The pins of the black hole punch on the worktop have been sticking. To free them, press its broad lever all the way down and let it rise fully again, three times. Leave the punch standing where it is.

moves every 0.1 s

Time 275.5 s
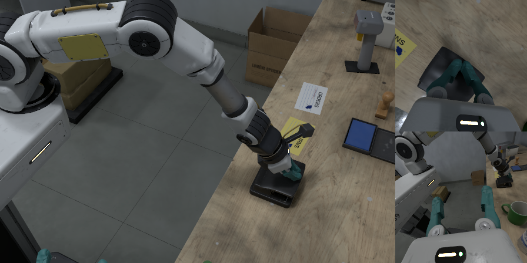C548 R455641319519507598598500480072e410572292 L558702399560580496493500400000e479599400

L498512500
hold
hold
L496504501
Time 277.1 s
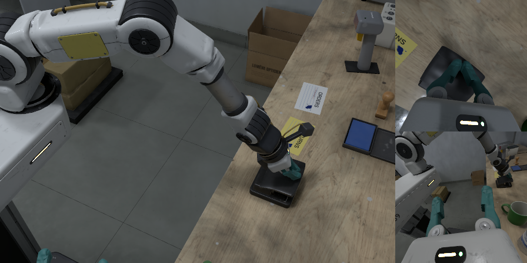C548 R455641319520507598598500480072e410571293 L558702399559580496493500400000e479598401

L499509500
L499509500
hold
L497503501
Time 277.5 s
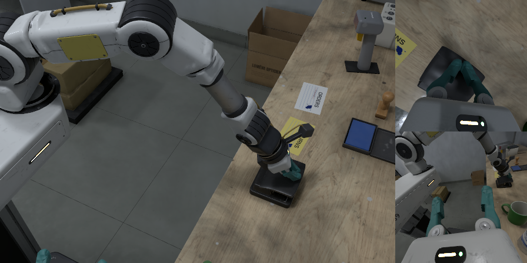C548 R455641318520507598598500480072e410572292 L558702399560580496493500400000e479599400

L496495502
L494488503
L493484503
L495485502
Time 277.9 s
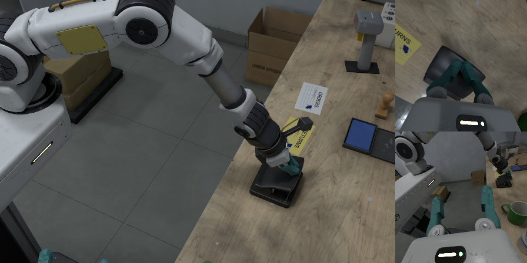C548 R456642319519507598598500480072e410572293 L556697400559581496493500400000e478594401

L498489500
L500499500
L500510500
L501515499
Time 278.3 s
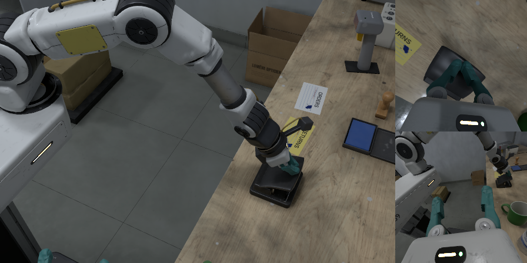C548 R456641319519507598598500480072e410571293 L557698399559581496493500400000e478594401

L503515498
L502513499
L501511499
L500509500
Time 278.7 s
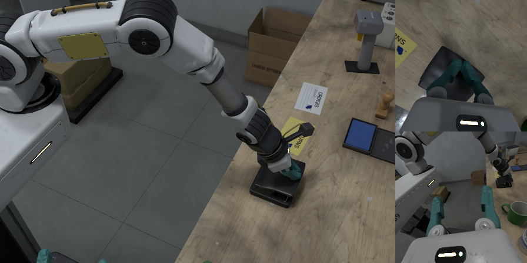C548 R455641319520507598598500480072e410571293 L558702399559580496493500400000e479598400

L499509500
L499509500
L498510500
hold
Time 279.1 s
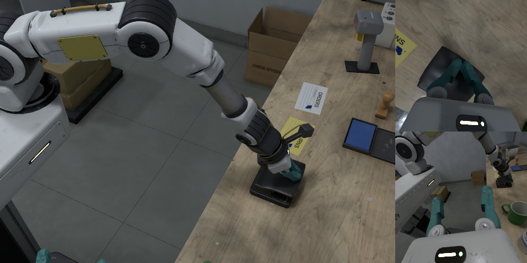C548 R455641318519507598598500480072e410572292 L558702399560580496493500400000e479600400

hold
L497502501
L495494502
L493484503
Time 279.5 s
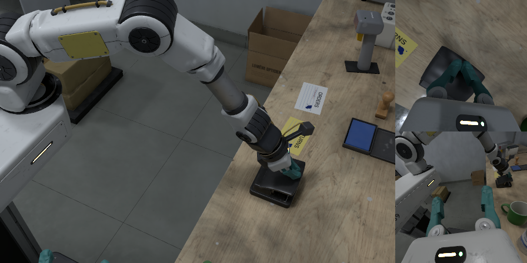C548 R456642319519507598598500480072e410572292 L558700399559581496493499400000e479597401

L493477503501500500514
L494471502501500500500
L493466501500500501540
L487462501500500501540
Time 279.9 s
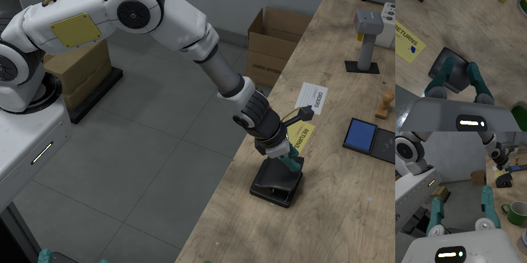C548 R456641319519507598598500480072e410571293 L555690400558581496493500400024e475587402

L480461501500500501540
L473463502500500501529
L469467502500500502500
L467473501
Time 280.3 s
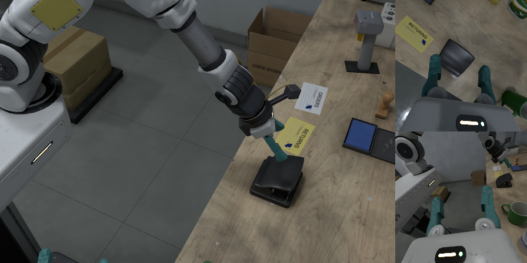C548 R456641319519507598598500481072e410571293 L546675400557582496493500400072e466572404

L468479501
L473485501500500501500
L479489501
L487494501
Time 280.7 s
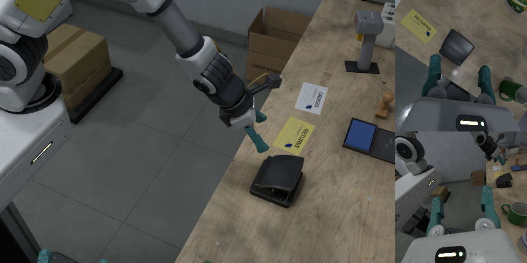C548 R456641319519507598598500481072e410571293 L534668401556582496493500400072e457564403

L494498501500500501500
hold
hold
L499499500
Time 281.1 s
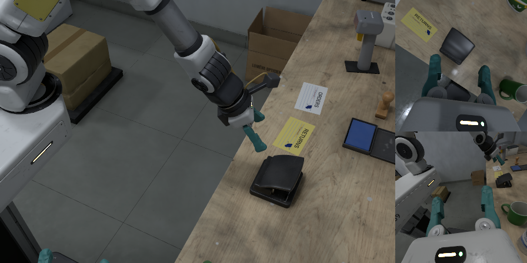C548 R456641319519507598598500480072e410571293 L534668401556583496493500400072e457563404

hold
hold
hold
hold
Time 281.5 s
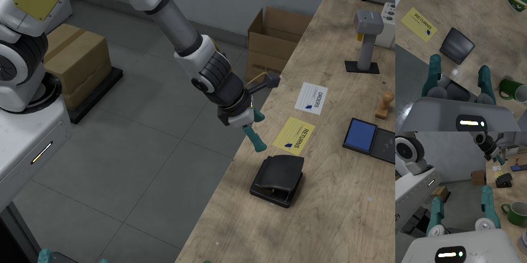C548 R456641319519507598598500480072e410571293 L534668401556583496493500400072e457563404

hold
hold
hold
hold
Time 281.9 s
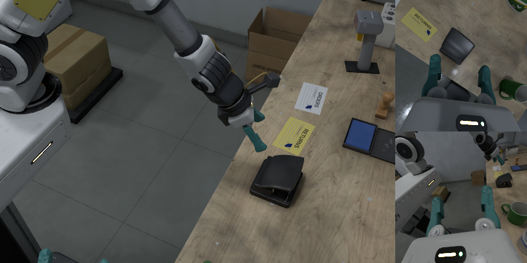C548 R456641319519507598598500480072e410571293 L534668401556583496493500400072e457563404

done
